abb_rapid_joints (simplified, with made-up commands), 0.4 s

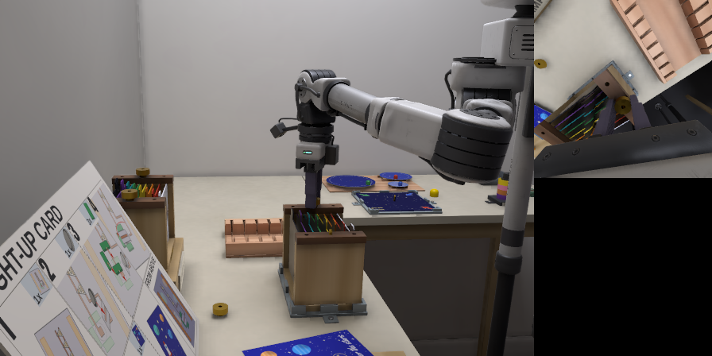R joints -83 88 80 136 84 98 134, 561 87 159, 0 0 -100, -14 -99 0, 26. Torso joints 653. Base. Camera 455 1110 454, 19 -95 -24, -98 -19 1
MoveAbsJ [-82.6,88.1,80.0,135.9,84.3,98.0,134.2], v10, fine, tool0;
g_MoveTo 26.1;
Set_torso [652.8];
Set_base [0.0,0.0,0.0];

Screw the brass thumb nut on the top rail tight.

MoveAbsJ [-82.5,88.2,80.1,136.0,84.3,98.0,134.1], v10, fine, tool0;
g_MoveTo 42.2;
Set_base [-0.1,0.0,0.0];
